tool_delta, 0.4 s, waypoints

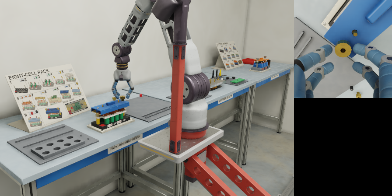R -125 433 1490, 1 100 10, -100 1 -3, 34, tips 18 -25 147, 18 25 146, -18 25 147, -18 -25 147. Base. Camera 1430, 0 29 96, 100 -1 0

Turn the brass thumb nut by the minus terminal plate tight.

R505514499489499400501t500500500i500500500m500499499r500501500 B500500501
